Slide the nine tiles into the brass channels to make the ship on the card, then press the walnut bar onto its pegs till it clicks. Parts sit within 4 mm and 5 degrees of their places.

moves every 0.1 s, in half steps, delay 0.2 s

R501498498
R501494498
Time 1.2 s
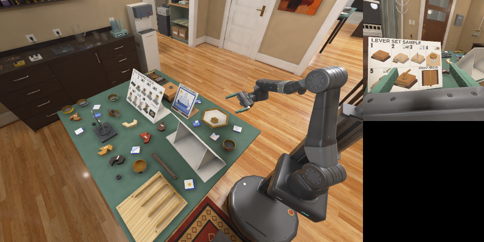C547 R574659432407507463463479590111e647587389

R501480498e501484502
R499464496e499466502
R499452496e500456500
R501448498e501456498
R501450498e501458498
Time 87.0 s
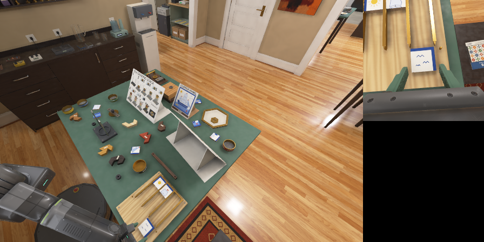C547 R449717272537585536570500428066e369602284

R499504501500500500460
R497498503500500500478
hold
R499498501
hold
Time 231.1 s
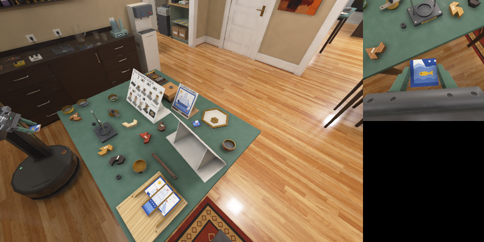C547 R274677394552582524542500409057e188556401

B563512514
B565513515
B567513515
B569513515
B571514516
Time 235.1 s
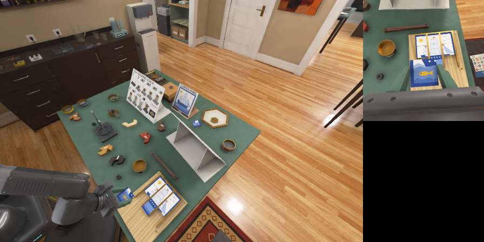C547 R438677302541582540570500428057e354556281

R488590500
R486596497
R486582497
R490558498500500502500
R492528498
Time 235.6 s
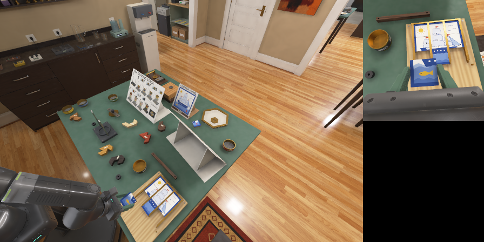C547 R435701302541582540569500428057e370566281

R496508499
hold
hold
R496530499
R495562497500498498500
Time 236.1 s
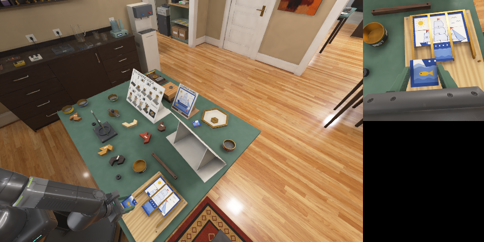C547 R435703302540582540570500428057e374568281

R499566496
R499552496
R498540500
R500532502500500500510
R500518502500500500509
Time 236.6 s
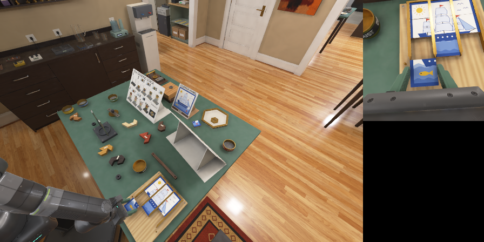C547 R435718302541582540570500429057e386579279

hold
hold
hold
hold
R496496497
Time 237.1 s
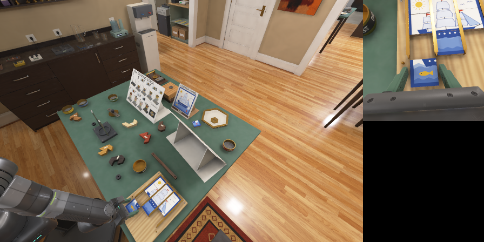C547 R435721302541582540570500429066e387581279

R488486489
R478478479
R466478469
R460488464500500500460
R475504474500500500460
R490518490500500500460
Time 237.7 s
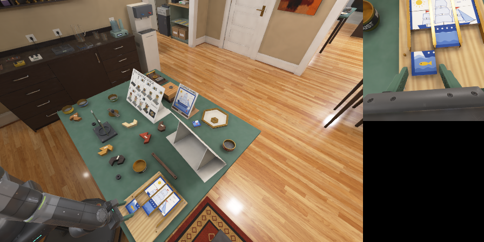C547 R429717296541582540570500429066e384576274

R498516500
R498506500500500500463
R498500500
R498498500
hold
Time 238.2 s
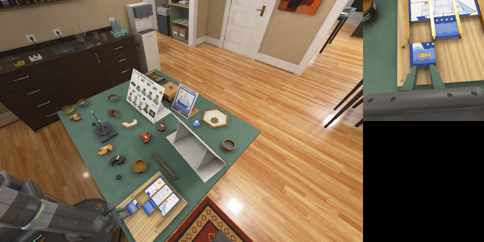C547 R428720295541582540570500429026e386579273

hold
hold
hold
R506498509
R516498520
R520498524
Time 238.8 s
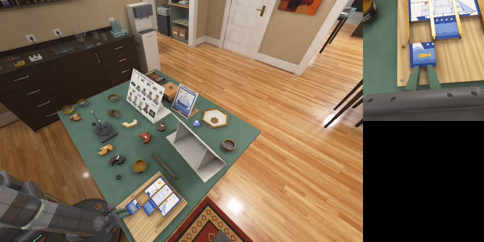C547 R428720295541582540570500429017e386579273

R520500522
R524500525
R527500530
R530500533
R529498530
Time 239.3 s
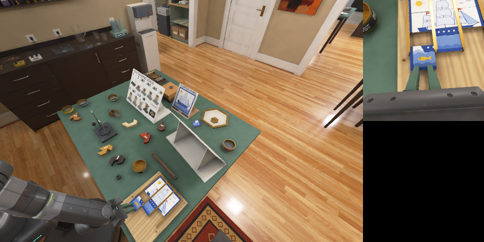C547 R435720302540582540570500429017e387580280

R522498523
R513498515
R507498507
hold
R502500502
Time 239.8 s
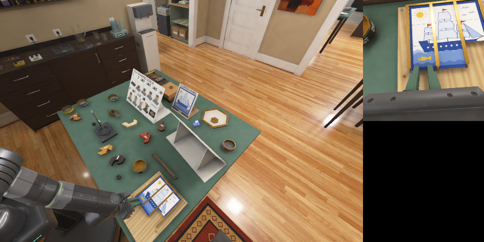C547 R440720307540582540570500429017e387581284

hold
R500496500
R493474493
R485446483500502498500
R489418473502516492500
R502408470501530484540
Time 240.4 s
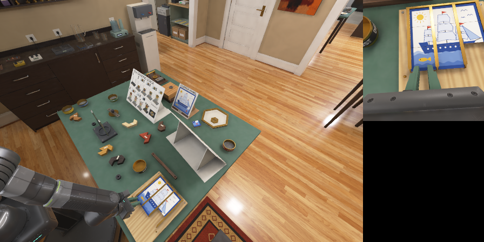C547 R439714306541582540570500428017e383577283

R520420469498542481540
R532436472494544480540
R538446473484536478540
R538446471476526479540
R538446473478526479537
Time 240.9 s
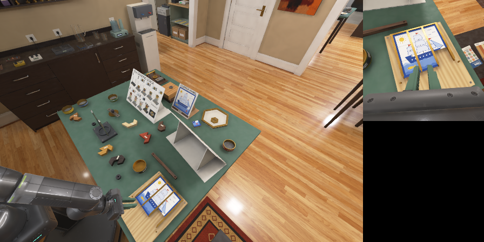C547 R445695298564575517541485410038e369564283

R536444473484534480500
R536446473495548485500
R535446470507560487500
R533448470512564490500
R528450473516566493500
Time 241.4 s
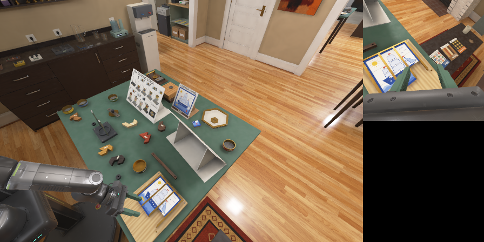C547 R455680290574565482501473404072e364562286

R528452473521566496500
R527454475525564499500
R526454475528562504500
R523456478529560506500
R517464485525548505500
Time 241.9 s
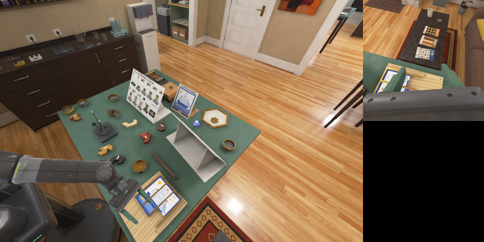C547 R463668283555570455444491418075e365563285

R512476490520534504500
R505486495512518502500
hold
hold
hold
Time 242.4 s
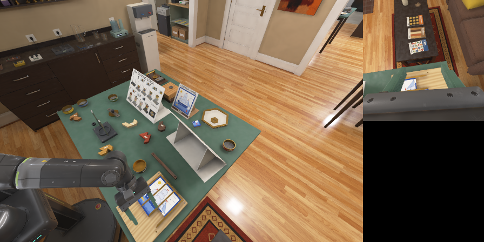C547 R466662281540579453424500435075e368564283

B499500500
B495500500
B490499499
B485498499
B479498499
B474498499
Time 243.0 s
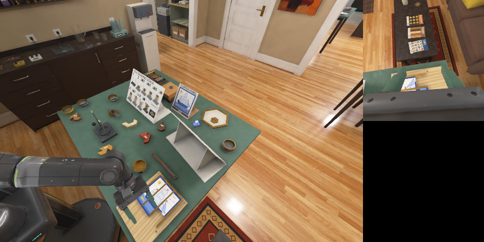C547 R463662283540579453424500435075e365564285

B469497498
B465496498
B460496498
B455496497
B451496497
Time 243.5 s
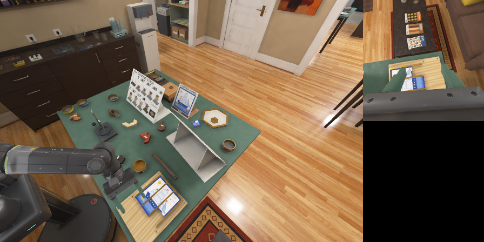C547 R449662292540579453423500436075e351564295

B447495497
B444494497
B441494497
B437494497
R498498500 B434494496
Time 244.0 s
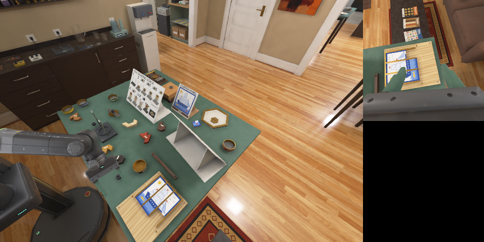C547 R425662307539579453423500437075e327564311

B432494496
B430494496
B429493496
B427493496
B426493496
